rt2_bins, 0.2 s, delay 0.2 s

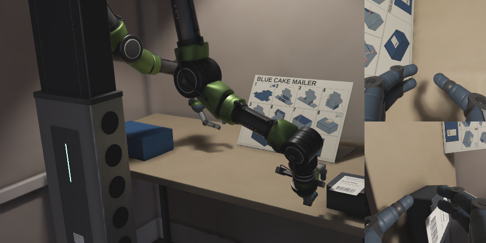R 236 -548 863, 87 15 -47, 49 -5 87, 34, tips 0 -26 145, 12 25 147, -12 25 146. L 554 -6 895, 21 -66 -72, -91 14 -39, 24, tips 0 21 146, 12 -20 146, -12 -20 146. Base. Camera -962 -1090 1423, 74 62 -26, 63 -77 -7

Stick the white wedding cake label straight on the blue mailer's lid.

0 122 113 127 123 115 120 186 128 128 128 128 128 128 128 128 128 128 128 128 128 128 128 207 128 128 128 128 128 128 128 128 128 128 128 128
